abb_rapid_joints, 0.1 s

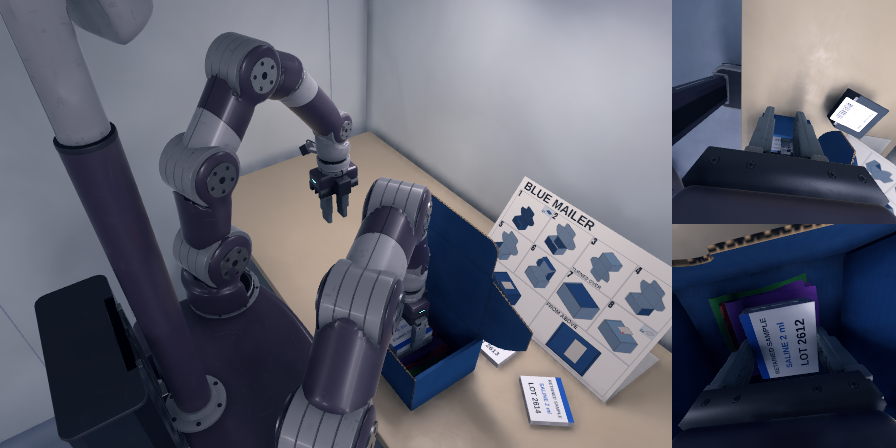R joints -37 49 21 84 0 25 37, 403 70 49, -1 0 -100, 0 100 0, 83. L joints 19 5 26 109 0 40 -110, 367 297 246, -1 0 -100, 100 0 -1, 28. Torso joints 807. Base. Camera -62 -437 951, 38 65 -66, 85 -53 -3
T_ROB_R: MoveAbsJ [-37.0,49.5,21.3,84.0,0.2,25.4,36.7], vmax, fine, tool0;
T_ROB_R: g_MoveTo 82.6;
T_ROB_L: MoveAbsJ [19.3,5.0,26.1,109.1,0.0,40.3,-109.5], vmax, fine, tool0;
T_ROB_L: g_MoveTo 28.1;
Set_torso [806.6];
Set_base [0.0,0.0,0.0];

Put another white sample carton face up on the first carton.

T_ROB_R: MoveAbsJ [-37.1,49.9,21.5,83.9,0.3,24.9,36.8], vmax, fine, tool0;
T_ROB_R: g_MoveTo 80.0;
